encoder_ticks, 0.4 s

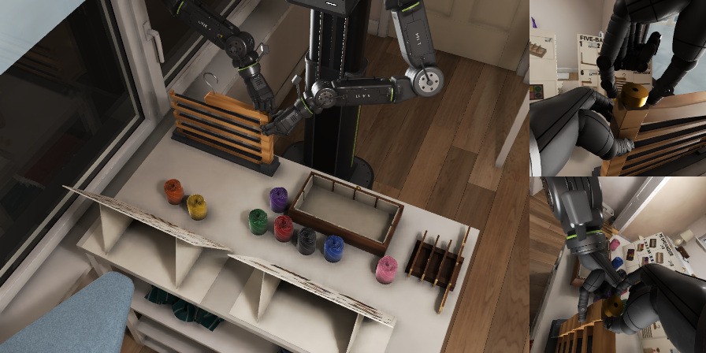R joints 90 38 -115 121 50 -36 43, 415 -19 275, 0 1 -100, 50 87 1, 17, tips 8 20 105, 17 61 105, 5 38 58, -8 35 53, -18 33 48. L joints 15 35 -56 115 12 -36 87, 418 -17 209, 0 -77 -64, -100 0 0, 23, tips 13 -19 105, 20 -55 106, 6 -55 105, -9 -36 47, -18 -35 43. Torso joints 939. Base. Camera 1435 551 1463, -53 -30 -79, -46 89 -4
3068,2478,736,3426,2612,1633,2534,17,8,20,105,17,61,105,5,38,58,-8,35,53,-18,33,48,2219,2448,1412,3351,2182,1641,3035,23,13,-19,105,20,-55,106,6,-55,105,-9,-36,47,-18,-35,43,939,0,0,2048

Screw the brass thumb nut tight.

3066,2478,736,3426,2611,1633,2534,0,4,37,104,23,45,103,5,38,57,-8,35,53,-18,34,48,2219,2448,1412,3352,2182,1640,3035,8,15,-39,99,19,-45,103,5,-49,103,-9,-36,47,-18,-35,42,939,0,0,2048
